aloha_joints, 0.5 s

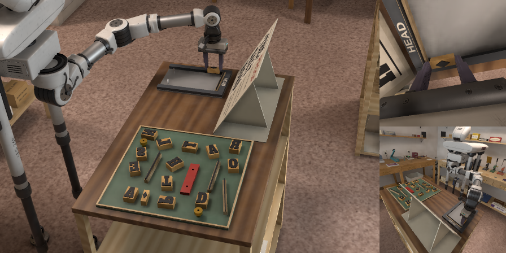R joints -78 98 89 61 84 94 107, 685 479 51, 1 0 -100, -100 1 -1, 49. Torso joints 611. Base. Camera 1181 -1363 1226, -25 75 -61, 96 28 -5
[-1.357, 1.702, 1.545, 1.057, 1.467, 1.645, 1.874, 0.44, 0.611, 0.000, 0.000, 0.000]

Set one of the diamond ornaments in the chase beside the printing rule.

[-1.361, 1.681, 1.558, 1.059, 1.479, 1.623, 1.878, 0.36, 0.611, 0.000, 0.000, 0.000]
